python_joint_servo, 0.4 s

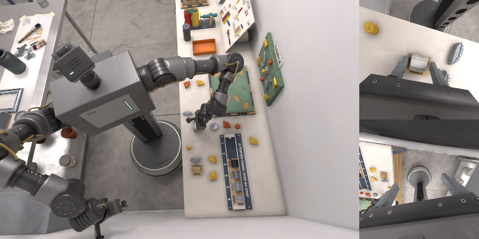R joints 145 2 -147 103 -28 44 -172, 512 -119 411, 0 0 -100, 0 -100 0, 110. L joints -5 71 -32 131 -67 -22 -162, 200 353 34, -10 -29 -95, -95 32 0, 56. Torso joints 878. Base. Camera 606 219 1247, -37 4 -93, 39 91 -11
right.servo_j([2.534, 0.031, -2.560, 1.792, -0.487, 0.772, -3.010])
right.gripper.move(0.110)
left.servo_j([-0.082, 1.238, -0.564, 2.290, -1.169, -0.380, -2.824])
left.gripper.move(0.056)
torso.move(0.878)
base.move(0.000, 0.000, 0.000)

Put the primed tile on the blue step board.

left.servo_j([-0.090, 1.225, -0.568, 2.268, -1.158, -0.389, -2.849])
